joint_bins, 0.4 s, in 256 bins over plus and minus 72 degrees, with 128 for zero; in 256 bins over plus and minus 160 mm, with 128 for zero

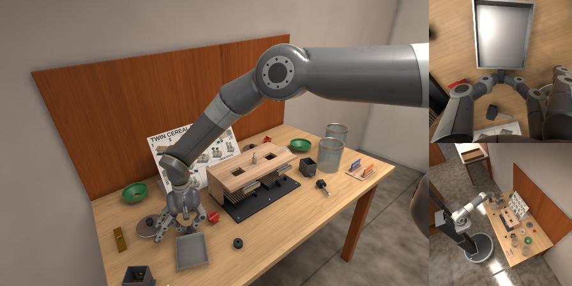R joints -23 83 14 55 -31 52 -43, 643 349 40, -3 2 -100, 38 93 0, 7, tips 0 -15 175, 30 111 168, 0 15 177, -30 114 166. Torso joints 921. Base. Camera 99 524 678, 76 -44 -48, -53 -84 -8

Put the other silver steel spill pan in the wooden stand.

126 110 121 146 138 126 166 0 128 128 128 128 126 130 128 128 128 128 121 132 128 128 128 128
